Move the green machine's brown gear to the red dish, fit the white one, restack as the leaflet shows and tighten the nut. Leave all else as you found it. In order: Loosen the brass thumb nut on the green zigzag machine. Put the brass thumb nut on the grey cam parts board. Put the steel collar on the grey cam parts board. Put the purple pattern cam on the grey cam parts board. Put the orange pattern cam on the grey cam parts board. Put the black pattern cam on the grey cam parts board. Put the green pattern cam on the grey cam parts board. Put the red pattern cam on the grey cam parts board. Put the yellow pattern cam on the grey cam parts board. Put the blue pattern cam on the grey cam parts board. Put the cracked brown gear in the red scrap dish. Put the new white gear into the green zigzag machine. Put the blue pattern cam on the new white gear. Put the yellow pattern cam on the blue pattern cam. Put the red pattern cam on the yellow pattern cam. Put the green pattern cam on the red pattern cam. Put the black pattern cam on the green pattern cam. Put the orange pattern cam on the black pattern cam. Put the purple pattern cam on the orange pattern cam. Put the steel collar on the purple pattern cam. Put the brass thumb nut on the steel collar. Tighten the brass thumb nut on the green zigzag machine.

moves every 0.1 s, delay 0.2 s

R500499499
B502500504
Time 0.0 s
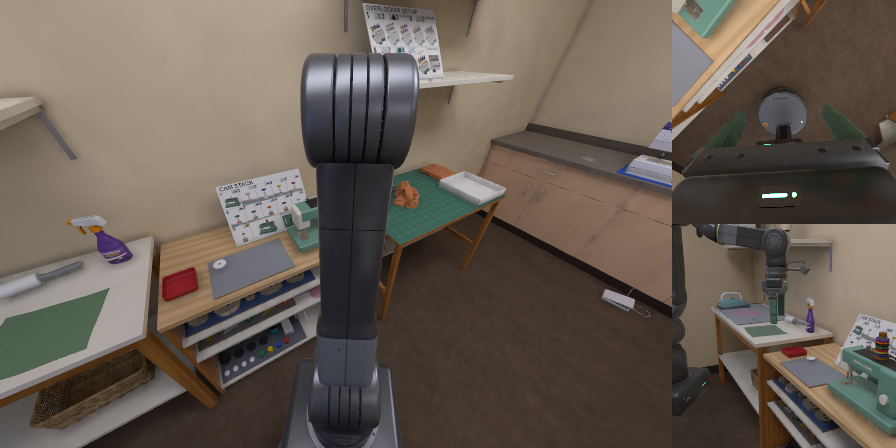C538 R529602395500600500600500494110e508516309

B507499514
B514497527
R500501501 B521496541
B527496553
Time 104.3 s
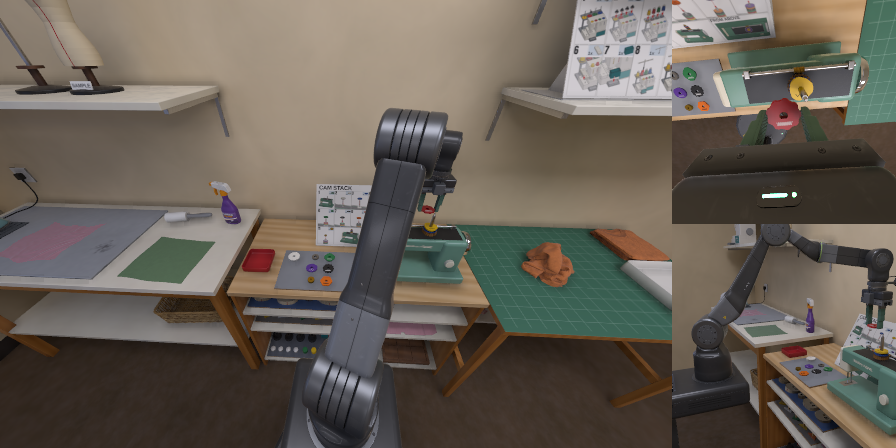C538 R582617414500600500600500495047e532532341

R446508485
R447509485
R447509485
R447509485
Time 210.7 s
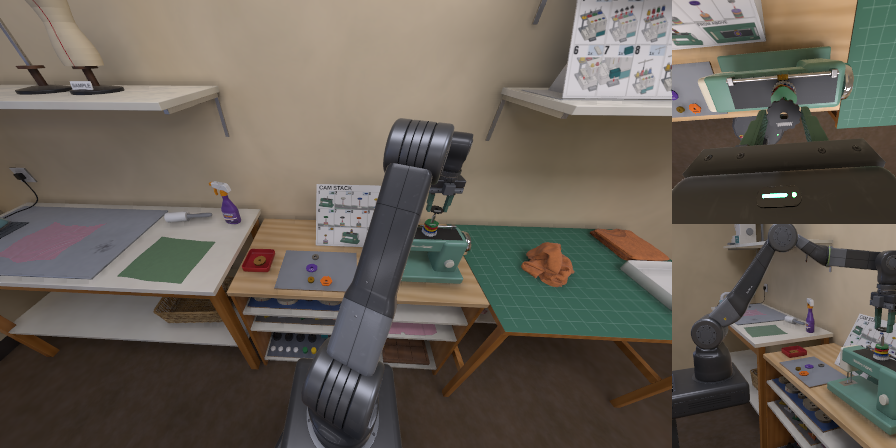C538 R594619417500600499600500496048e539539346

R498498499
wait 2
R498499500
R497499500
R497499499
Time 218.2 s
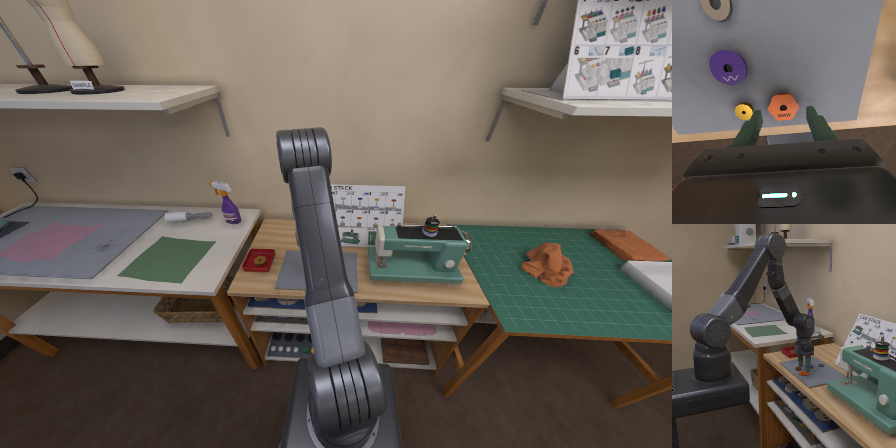C538 R493688396500600500600500494063e487545358

R500512499
R500510499
R500506499
hold
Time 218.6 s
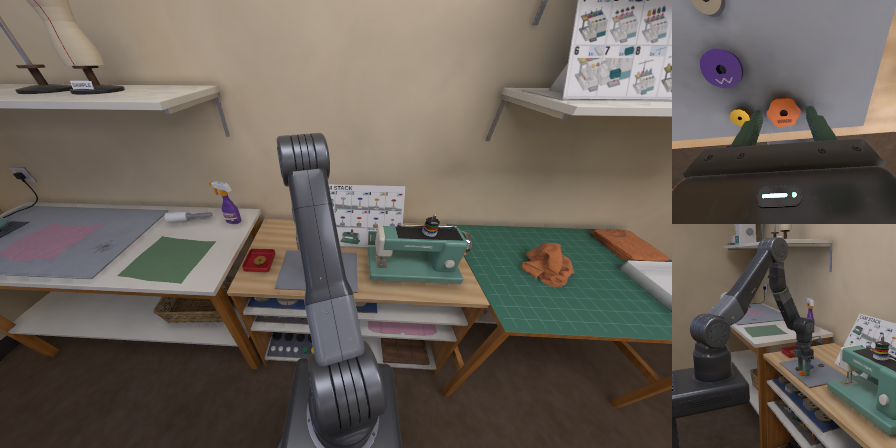C538 R493693396500600500600500494063e486548361

hold
R501500500500500500460
R501500500500500500460
R500499499500500500460
R500499499500500500460
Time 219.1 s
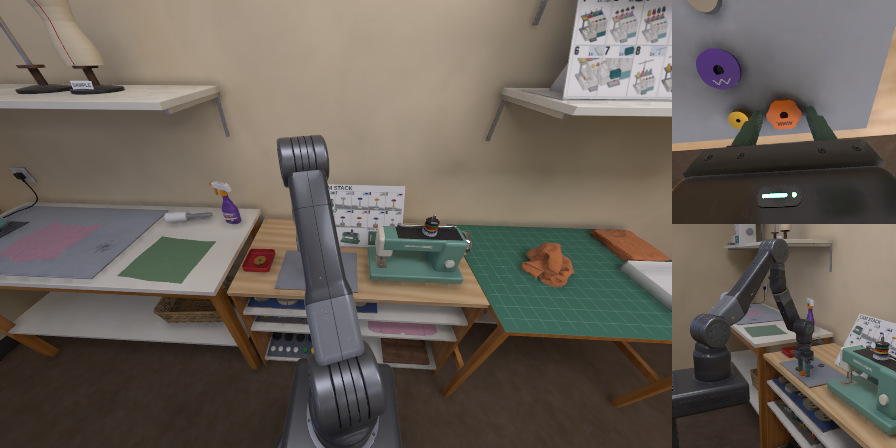C538 R493694396500600500600500494063e486550362

R500499499500500500490
R501500499500500500490
R501499499500500500490
hold
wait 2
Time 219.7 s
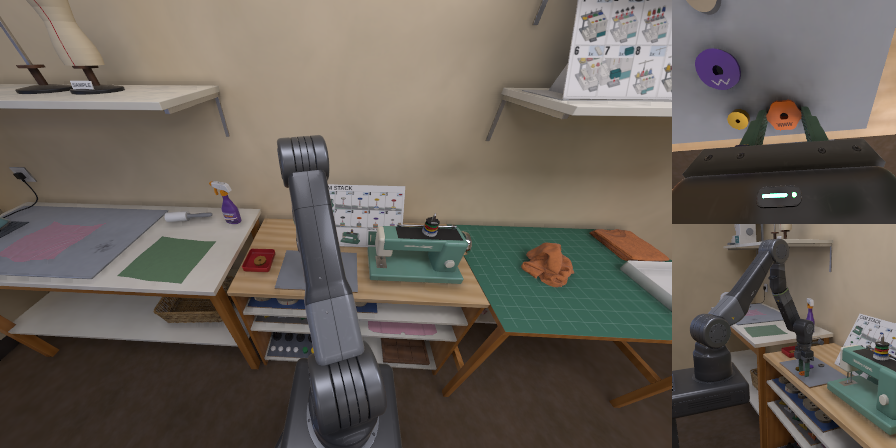C538 R493694396500600500600500494048e486550362

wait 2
R500490499
R500479499
R500464499
R500453499
R500447499
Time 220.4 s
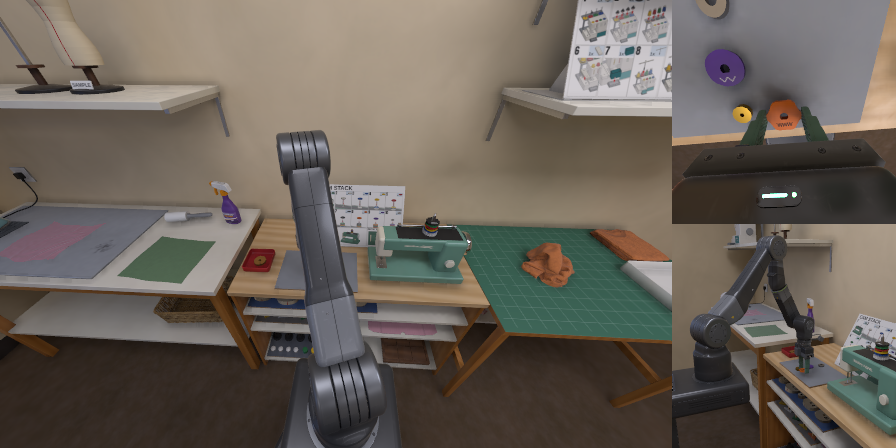C538 R493688396500600500600500494048e487546359

R501445500
R503445501
R507445501
R514447502
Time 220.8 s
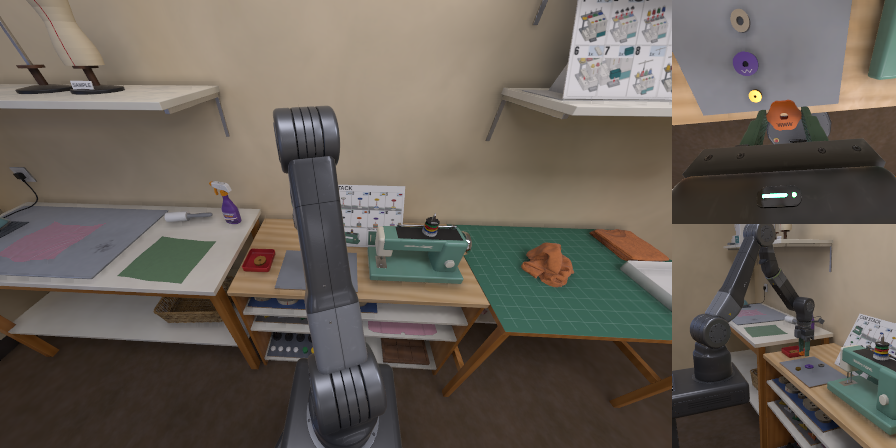C538 R493665396500600500600500494048e491533344

R522450503
R531457505
R539463507
R545471509
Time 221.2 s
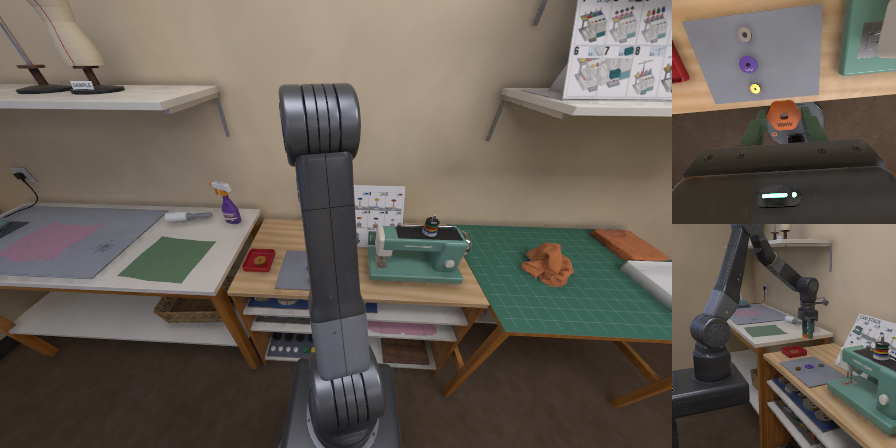C538 R502641398500600500600500494048e499522328

R549478510
R551483510
R552485510
R553486510
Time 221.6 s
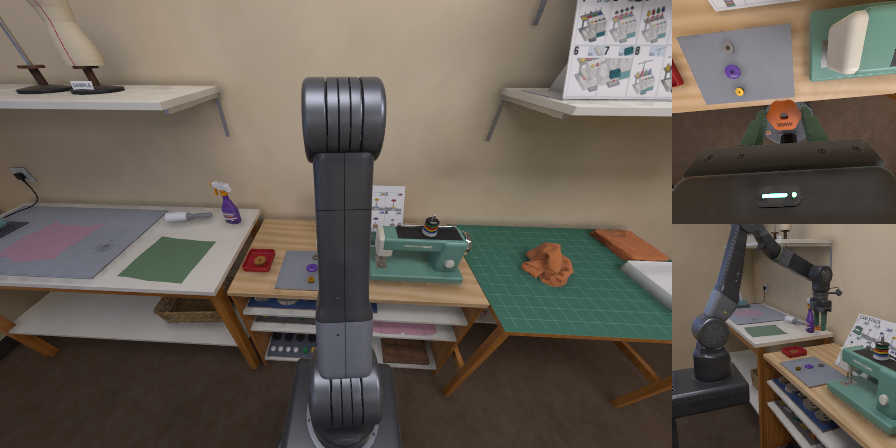C538 R520631402500600500600500494048e505522326

R553486510
R552486510
R552486509
R552486509
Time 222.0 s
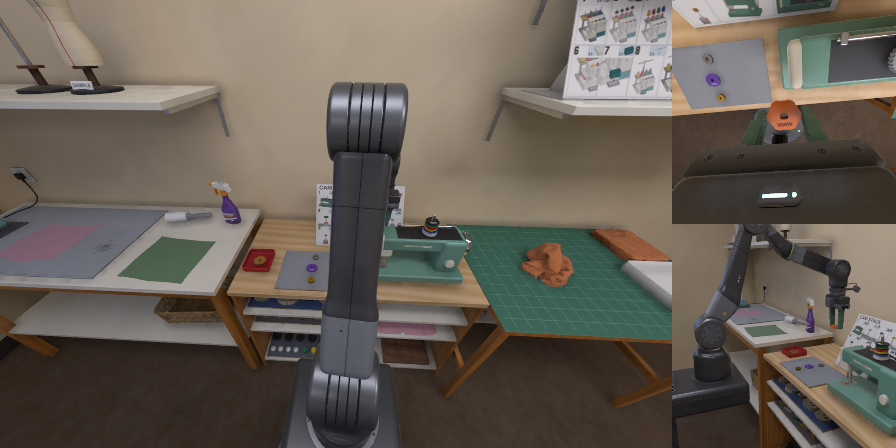C538 R546625408500600500600500494048e516524331

R552486510
R552487510
R552488510
R552490509
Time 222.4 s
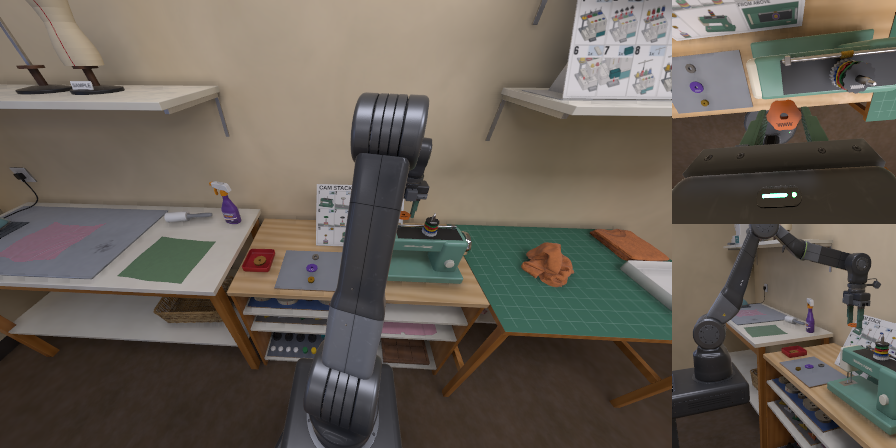C538 R568619412500600500600500494048e525529337

R549493509
R540497507
R528500505
R515505503
